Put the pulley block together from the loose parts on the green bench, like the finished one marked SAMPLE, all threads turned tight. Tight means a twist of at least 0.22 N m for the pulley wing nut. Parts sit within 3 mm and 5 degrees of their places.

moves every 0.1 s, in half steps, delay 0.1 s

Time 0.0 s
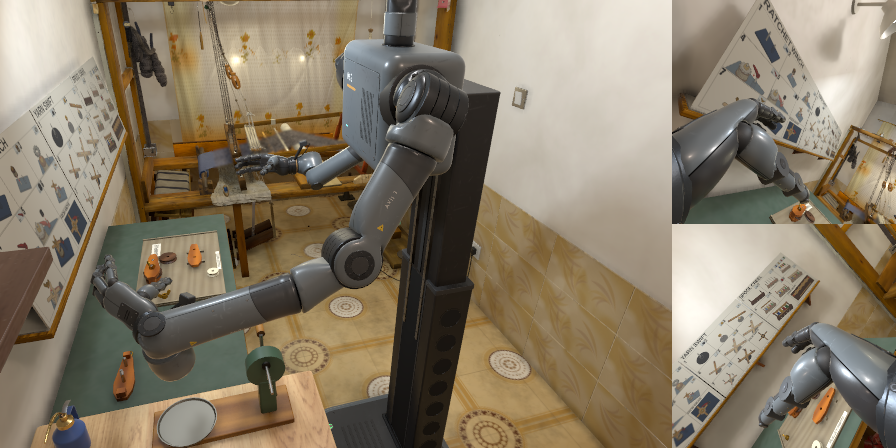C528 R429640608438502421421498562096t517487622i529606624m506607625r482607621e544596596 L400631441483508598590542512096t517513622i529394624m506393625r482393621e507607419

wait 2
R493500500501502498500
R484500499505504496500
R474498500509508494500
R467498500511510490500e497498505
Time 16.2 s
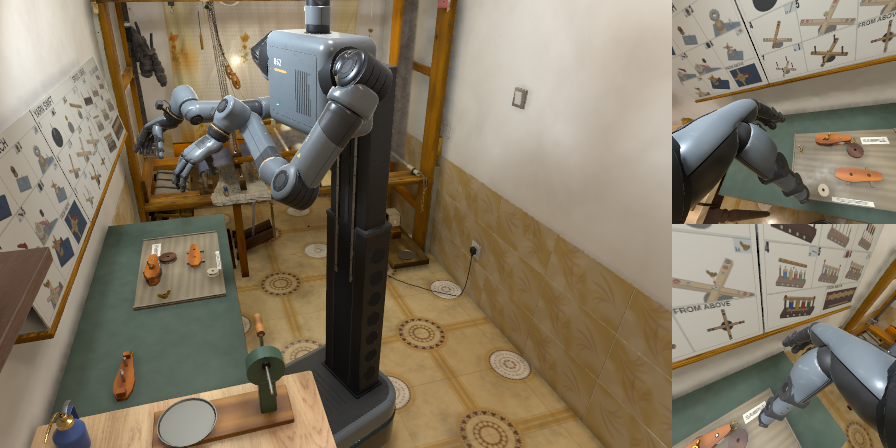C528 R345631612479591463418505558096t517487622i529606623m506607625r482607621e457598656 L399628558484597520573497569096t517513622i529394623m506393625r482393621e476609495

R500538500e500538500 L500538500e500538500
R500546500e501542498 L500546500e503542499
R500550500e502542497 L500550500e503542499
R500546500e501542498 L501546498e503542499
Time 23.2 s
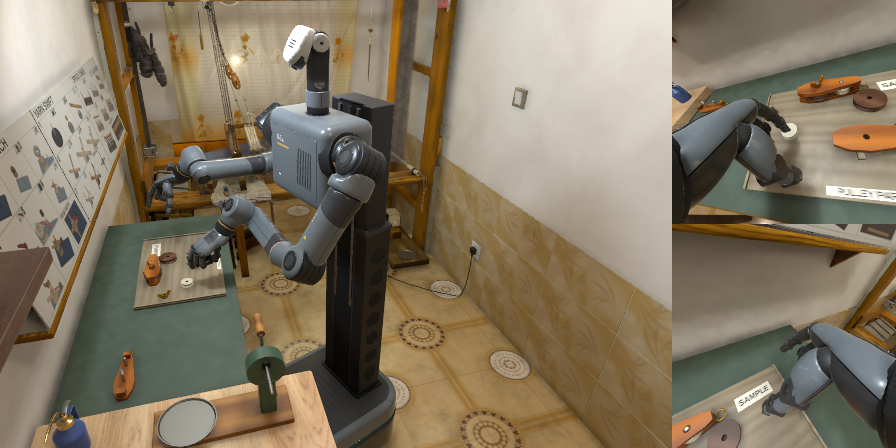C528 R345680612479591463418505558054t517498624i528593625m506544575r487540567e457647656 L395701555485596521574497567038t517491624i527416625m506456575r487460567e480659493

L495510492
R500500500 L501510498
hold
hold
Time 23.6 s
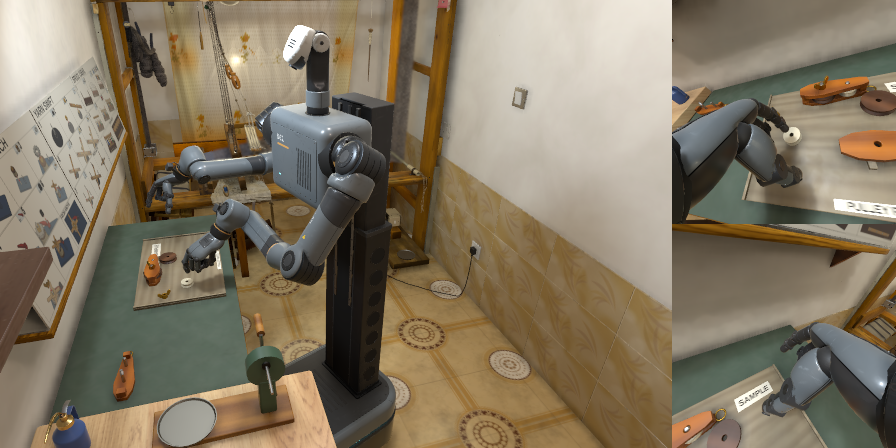C528 R345680612479591463418505558054t517498624i528593625m506544575r487540567e457647656 L393702554485596521574497567038t517491624i527416625m506456575r487460567e480659492

hold
hold
L493496496500504500500
L486494489500508500500
L476494478500518500500
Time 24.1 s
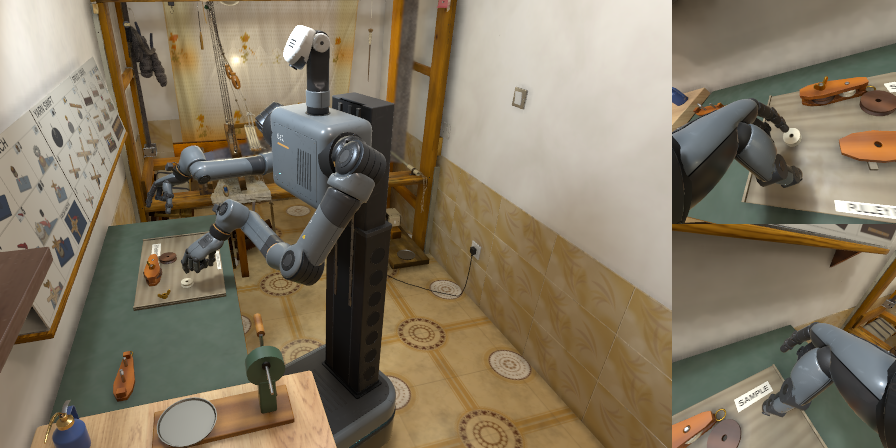C528 R345680612479591463418505558054t517498624i528593625m506544575r487540567e457647656 L392702553485597522576497565038t517491624i527416625m506456575r487460567e479659491

L465492469500526500500
L460494466500528500500
L464498468500528500500e486474463
L476506478500518500500
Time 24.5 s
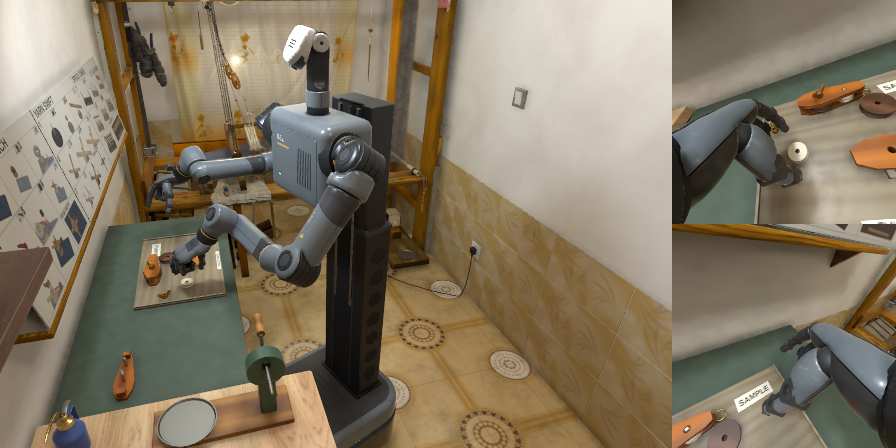C528 R345680612479591463418505558054t517498624i528593625m506544575r487540567e457647656 L384701545490597524588497547038t517491624i527416625m506456575r487460567e477654483

L490512489
L498508499
hold
hold
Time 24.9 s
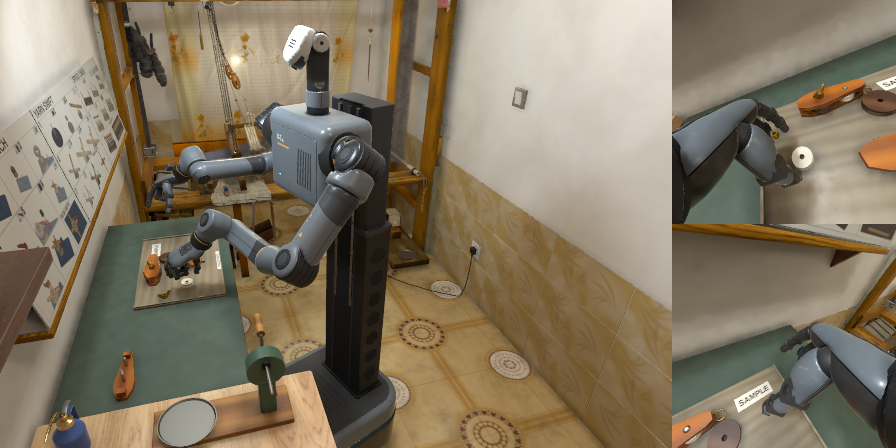C528 R345680612479591463418505558054t517498624i528593625m506544575r487540567e457647656 L383703545491597524589497546038t517491624i527416625m506456575r487460567e476653482

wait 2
L500508504
L499516509
L497524512
L495530511
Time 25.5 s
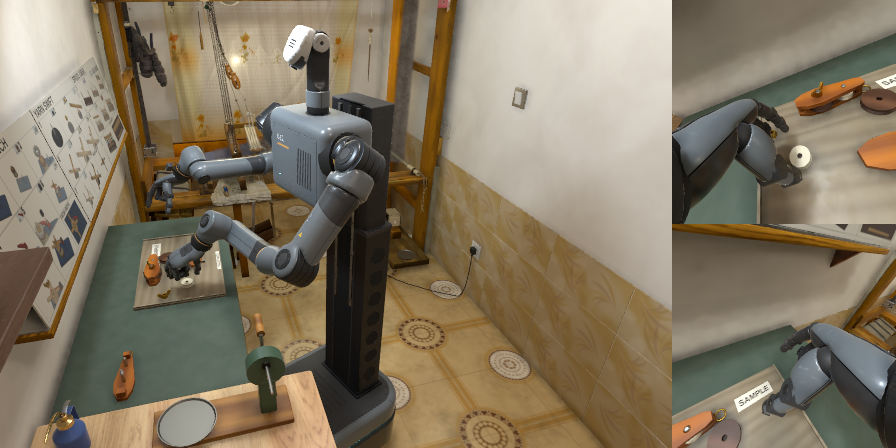C528 R345680612479591463418505558054t517498624i528593625m506544575r487540567e457647656 L383706547491597524589497546038t517491624i527416625m506456575r487460567e476654484

L497534508
L500532504
L501526503
L499518502
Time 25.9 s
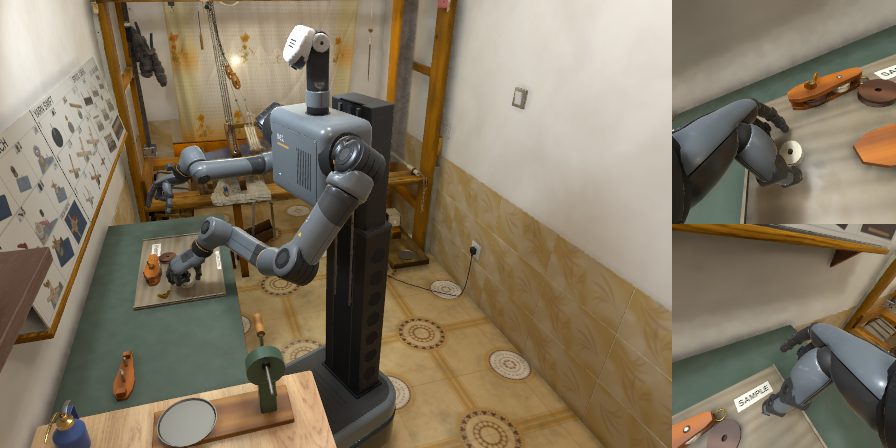C528 R345680612479591463418505558054t517498624i528593625m506544575r487540567e457647656 L382713548491597524589497546038t517491624i527416625m506456575r487460567e476656487

L499512502
L500512500
hold
L500514500
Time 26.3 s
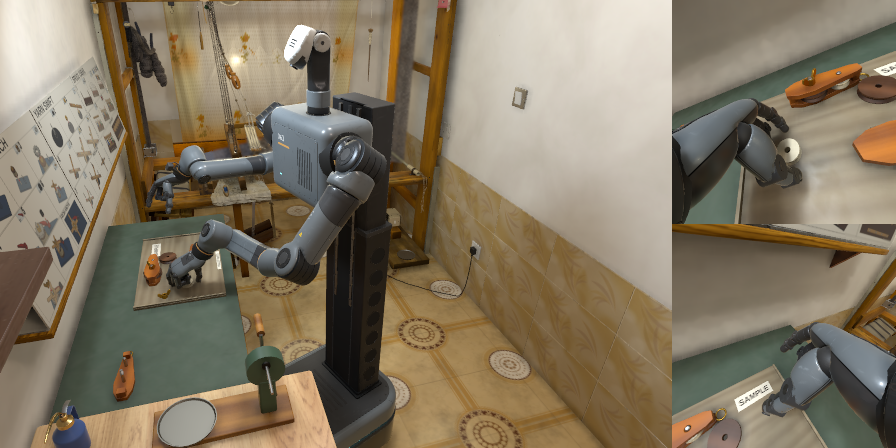C528 R346679612479591463418505557054t517498624i528593625m506544575r487540567e457647656 L382713548491596525589497546039t516492623i527416625m506456575r487460567e476656488

Le499498497
hold
hold
L504506500t501497500i500503500
L505500503t501495500i500505500
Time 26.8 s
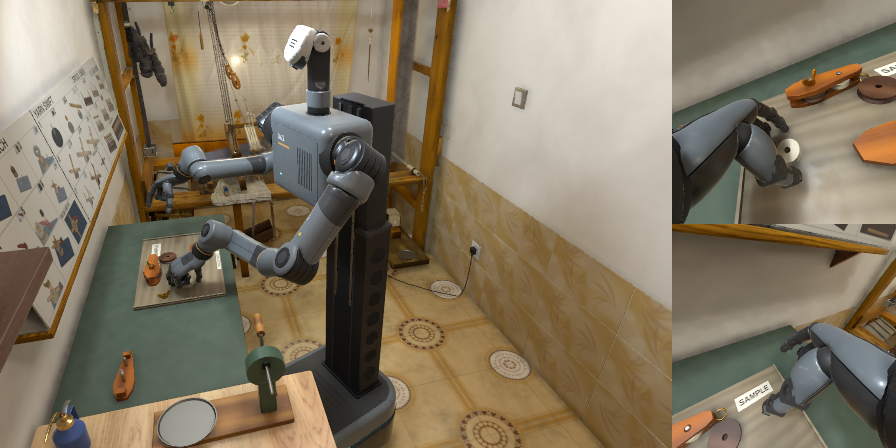C528 R346679612479591463418505558054t517498624i528593625m506544575r487540567e457647656 L382713548491596525589497546039t516492623i527416625m506456575r487460567e476655487

L503498502
Lt500496500i500505500
Lt500497500i500505500
Lt500497500i500505500
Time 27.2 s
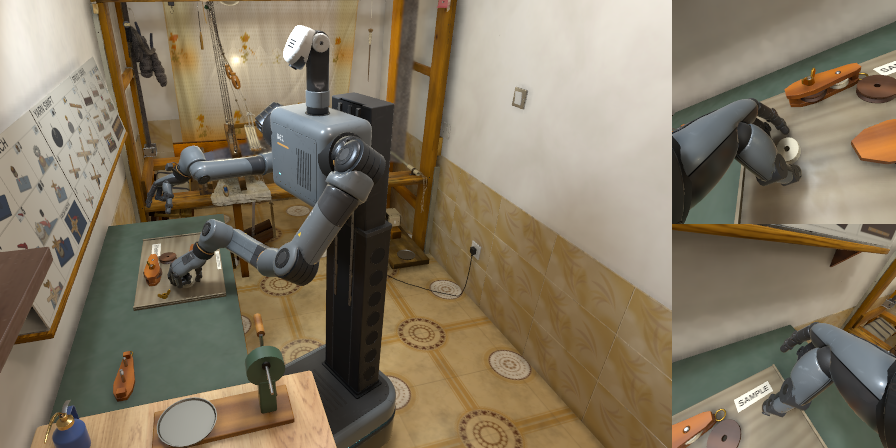C528 R345680612479591463418505558054t517498624i528593625m506544575r487540567e457647656 L383713548491597524589497546031t517487623i526423625m506456575r487460567e476655487

Lt500497500i500505500
Lt500496500i500505500
Lt500496500i500505500
Lt500496500i500505500
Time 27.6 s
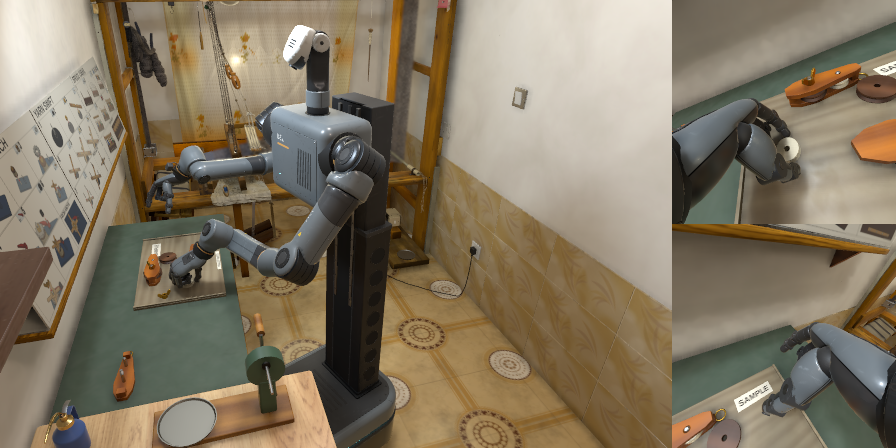C528 R345680612479591463418505558054t517498624i528593625m506544575r487540567e457647656 L382713549491597524589497546024t517483623i526428625m506456575r487460567e476655487

Lt500496500i500505500
Lt500496500i500505500
Lt500494499i499506498m500500499r500500499
Lt501487498i499513496m500500497r500500497
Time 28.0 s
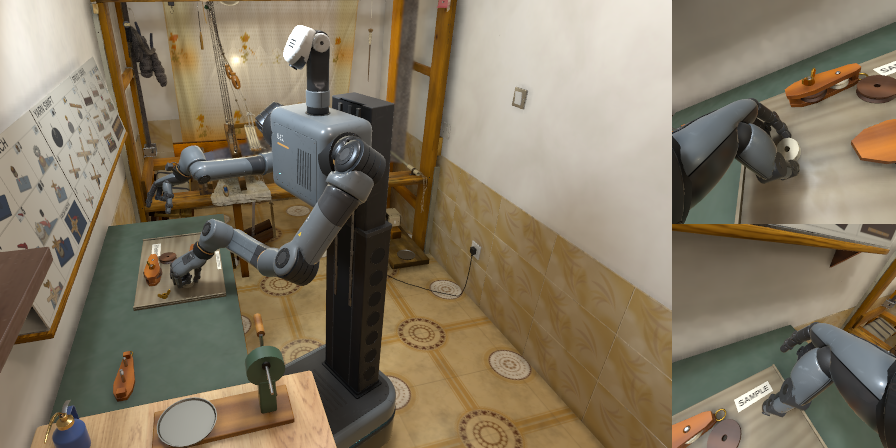C528 R345680612479591463418505558054t517498624i528593625m506544575r487540567e457647656 L382713548491597524589497546020t517481624i525432625m506456575r487460567e476655487

Lt502480496i499518494
Lm500500497r500500497
R501500498 L500498500t503479495i499519494m500500497r500500497
R505500492500502500500 L500488500m500500497r500500497
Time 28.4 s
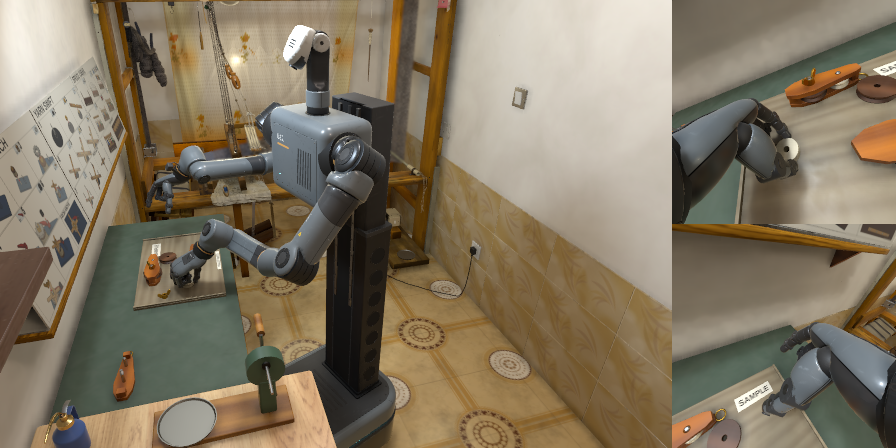C528 R345680612479591463418505558054t517498624i528593625m506544575r487540567e457647656 L383713548491597524589497546018t515479623i525433625m506456571r487460563e476655487

R511500483 L499476497500502500500m500500497r500500497
R521506471500506500500 L499460487
R529516457500512500500 L496448472500504500500t505481496m500500497r500500497
R537530445500518500500 L492446445500510500500e502474447
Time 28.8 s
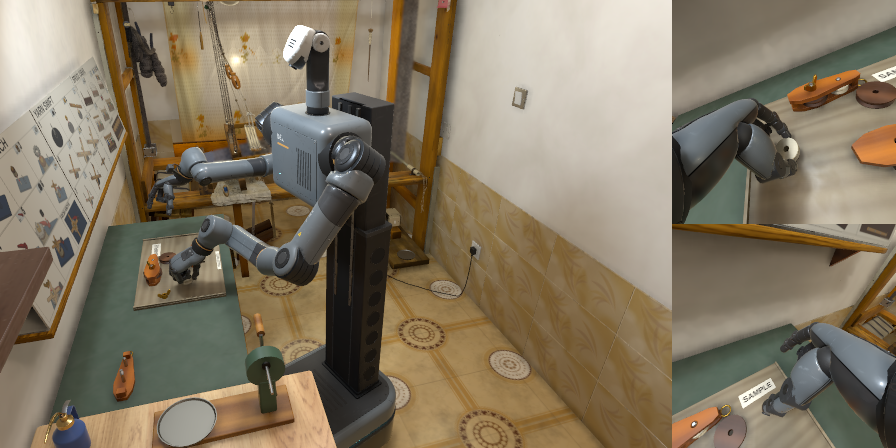C528 R349681608478591464421505561054t517498624i528593625m506544575r487540567e458650653 L382706547491597524589497545018t515479623i525433625m506456568r487460560e476654483

R539544437500522500500 L486452420500514500500m500500497r500499498e506466433
R537556441500524500500 L484462405500514500500e515464431
R532564449500524500500 L483472400500516500500e518462433
R523562467498518499500 L484478398500518500500i498520493m500499498r500499499
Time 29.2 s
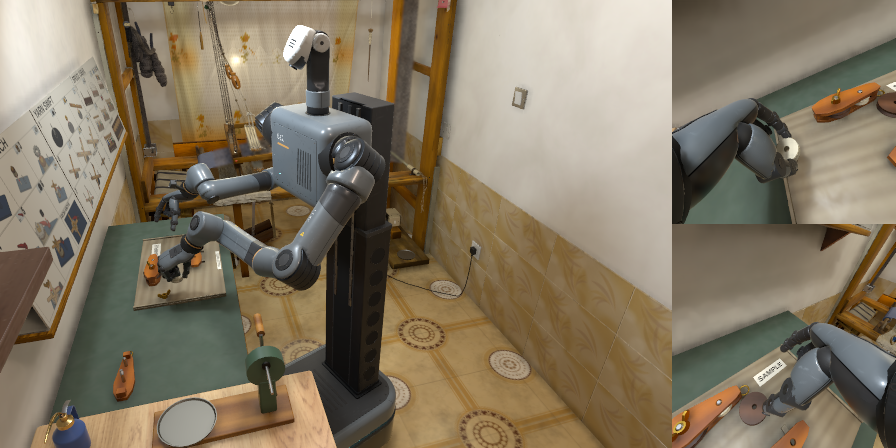C528 R357691595472591468432504573054t517498624i528593625m506544575r487540567e461658642 L379696529493597525593498536018t516479623i525433625m506456565r487459558e479646469

R513556480498512499500e507512478 L483482395500520500500
R505540492500506500500e501504491 L482486397501520498500
R501526498 L482490397501520498500
R500514500 L482494397500520500500
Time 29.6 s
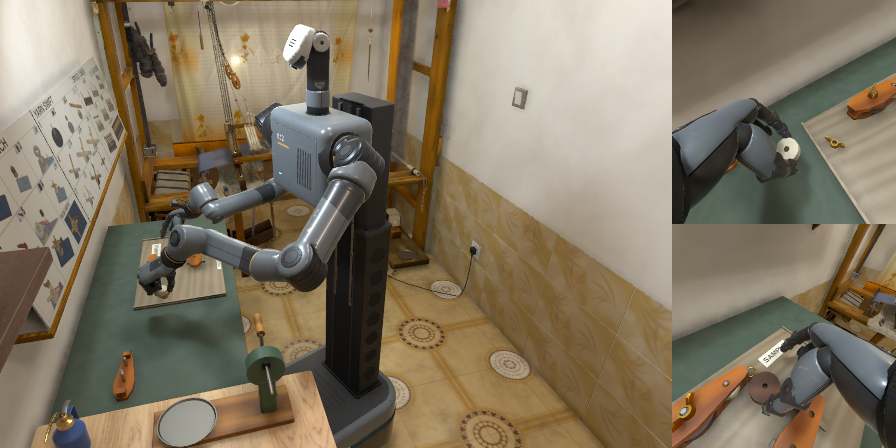C528 R359701591469591471438504578054t517498624i528593625m506544575r487540567e462660639 L376693507497597526598497521018t516479623i525433625m506455563r487458557e482636457

L482496392500520500500
R502500501 L484498393500520500500
L485500396500518500500
L484506398500516500500
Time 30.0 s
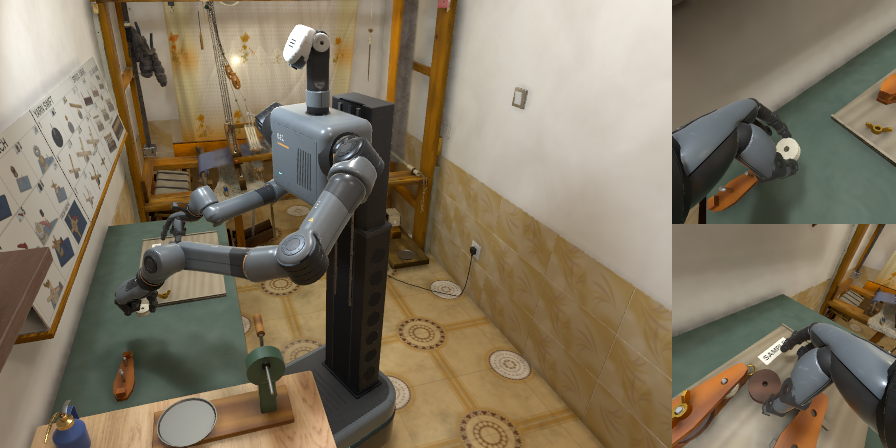C528 R359703591470591471438504578054t517498624i528593625m506544575r487540567e463660639 L372693484501597526600497506018t516479623i525433625m506455563r487458557e482626451

L483510402500514500500
L487516419500510500500
L492522438498508499500
L496526465
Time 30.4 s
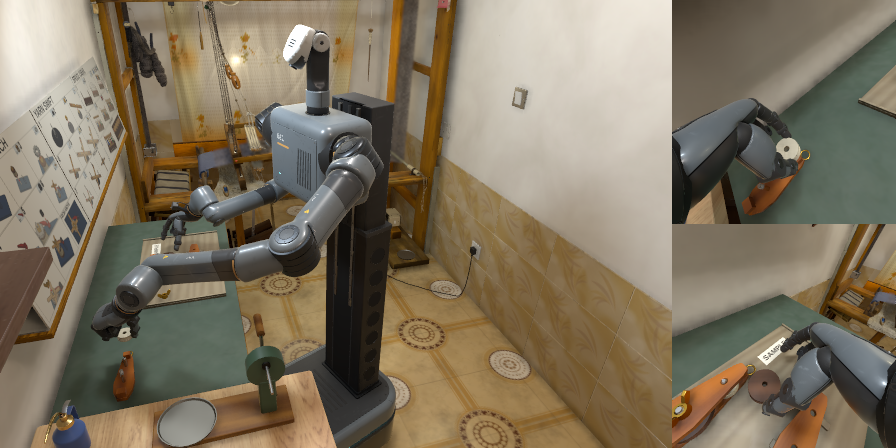C528 R359703591470591471438505578054t517498624i528593625m506544575r487540567e463660639 L369695464503596526600497497018t516479623i525433625m506455563r487458557e477624453

L499524490
L500514500
hold
Lt505480495r500499499
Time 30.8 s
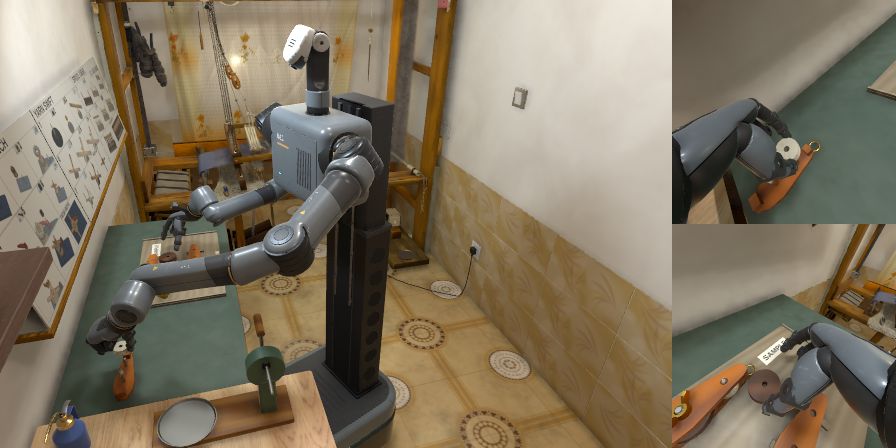C528 R359703591470591471438505578054t517498624i528593625m506544575r487540567e463660639 L368699461504597526600497495018t516479623i525433625m506455563r487458557e476625455

hold
hold
R496508495
R494518491
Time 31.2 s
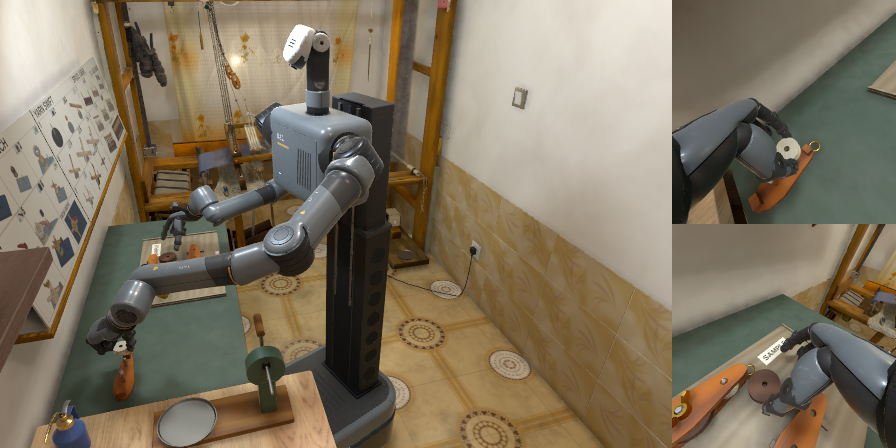C528 R359703591470591471438505578054t517498624i528593625m506544575r487540567e462660639 L368699461504597525600497495018t517479623i525433625m506455563r486457556e476625455

R491528487
R491536487
R493540489
R495540492
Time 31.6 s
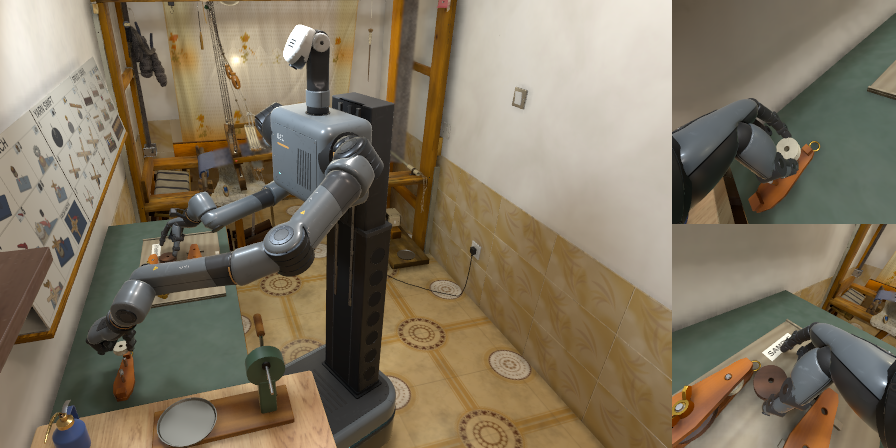C528 R357710589470591471438504578054t517498624i528593625m506544575r487540567e460662636 L368699461504597525600497495018t517479623i525433625m506455563r486457556e476625455

R498532496e492504497
R498522499
R498516499
R501518498t500504500i500498500
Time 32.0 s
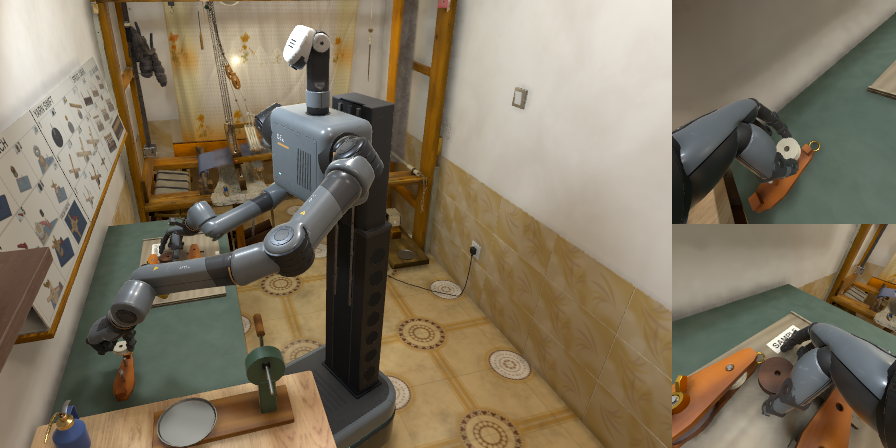C528 R356715588469590470438504578055t517497624i528593625m506544575r487540567e459663635 L369699461504597525600497495018t517479623i525433625m506455563r486457556e476625455

Rt500509501i500493501m500500498r500500498
R500518500t500514501i499488501m500500497r500500497
Rt500512501i499489501m500500497
Rt499511501i499490500m500500497r500500497
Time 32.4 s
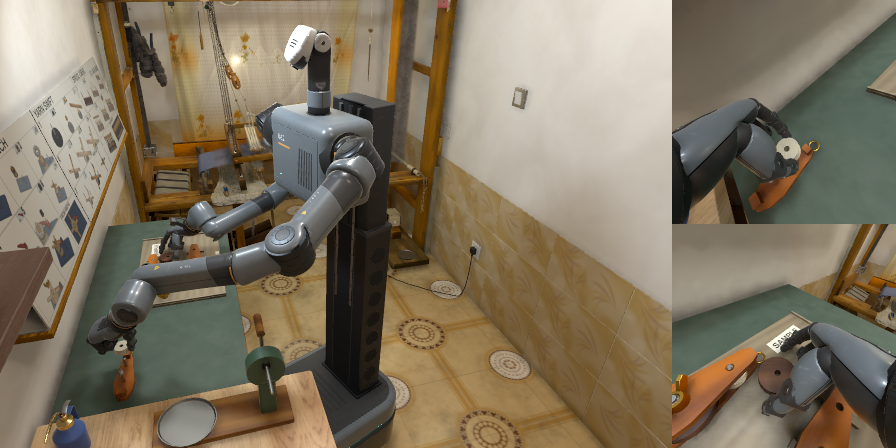C528 R357715588469590470437504578053t518499624i528592626m506544572r487540564e460663635 L369699461504597525600497495018t517479623i525433625m506455563r486457556e476625455

R500518500t499511501i499491500m500500497r500500497
R501508498t500518501i499484500m500500497
R505500496t500522500i499482499m500500497r500500497
R504500498t500520499i499484499m500500497
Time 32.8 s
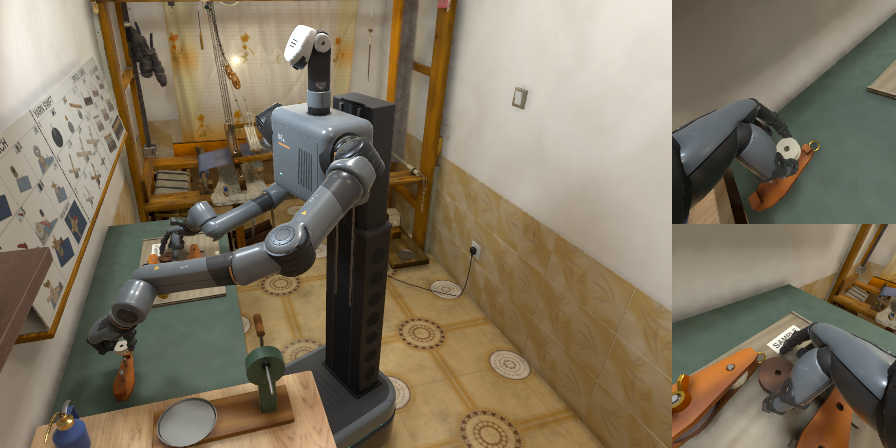C528 R357714587469590470438505578039t518507625i527581626m506544569r487540561e460663635 L369699461504597525600497495018t517479623i525433625m506455563r486457556e476625455

Rt500521496i499484496m500500497r500501497
Rm500500497
Rt500521496i498482496r500501498
Rt501520497m500501498r500501498
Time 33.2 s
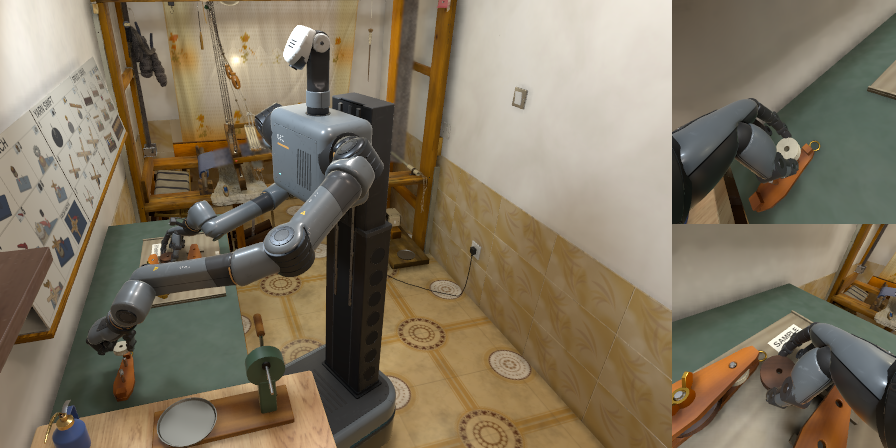C528 R357714587470591470438505578032t517512624i526579625m506544565r487541558e460663635 L369699461504597525600497495018t517479623i525433625m506455563r486457556e476625455

hold
Rr500501499
hold
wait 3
L502512501
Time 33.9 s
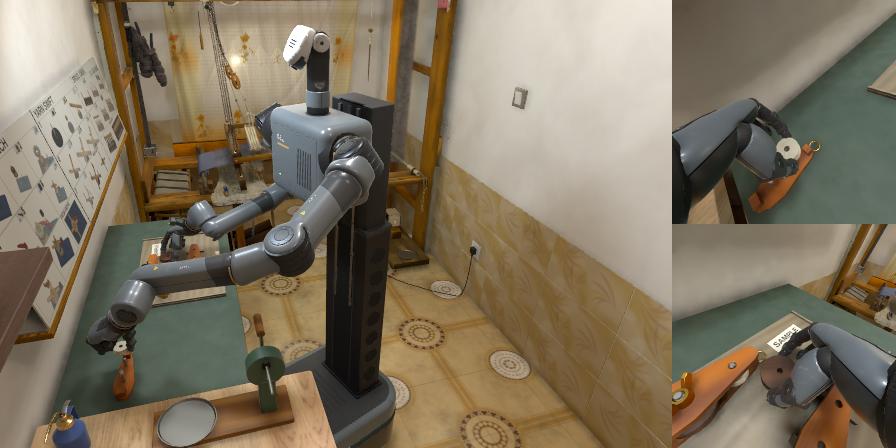C528 R357714587470591470438505578033t517512624i526579625m506545564r486543556e460663635 L368699461504597525600497495018t517479623i525433625m506455563r486457556e476625455

L503522499
L503522499
Rt503520497 L502518501
L499518502
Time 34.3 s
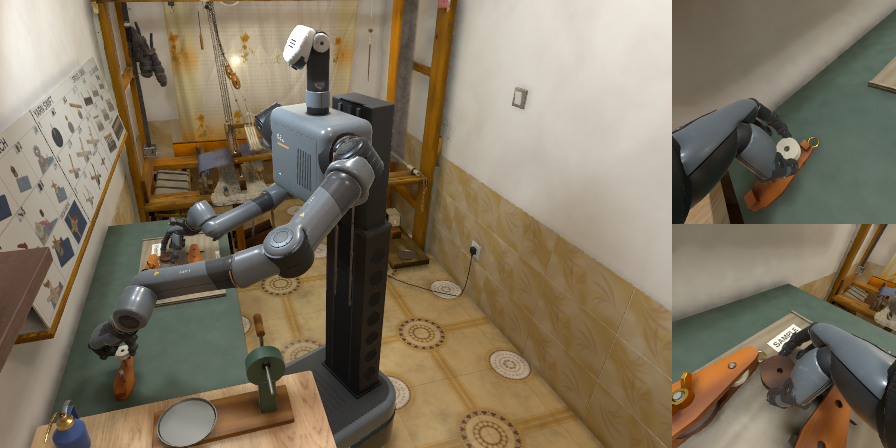C528 R357714587470591470438505578033t517512624i526579625m506545564r486543556e460663635 L369704461504597526600497495018t517479623i525433625m506455563r486457556e475627456

L499516502
L500512500
L500508500
L500506500
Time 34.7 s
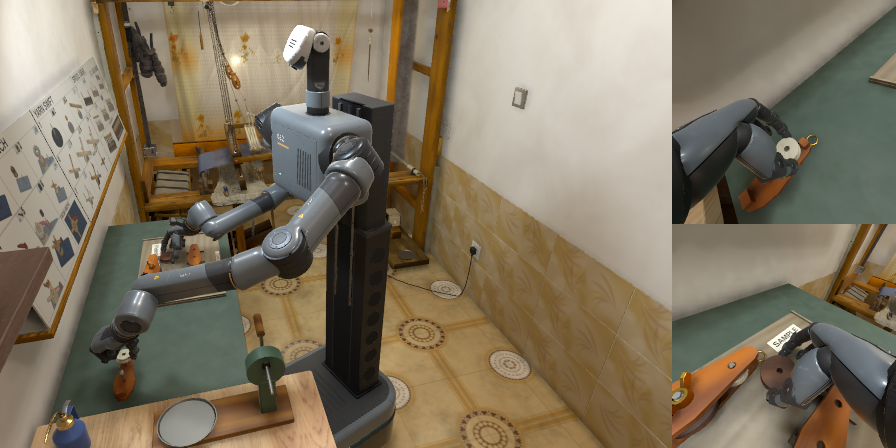C528 R357714587470591470438505578033t518512624i526579625m506545564r486543556e460663635 L369707461504597525600497495018t517479623i525433625m506455563r486457556e474629458

hold
hold
hold
R499488502 L500506500
R500472500 L500512500
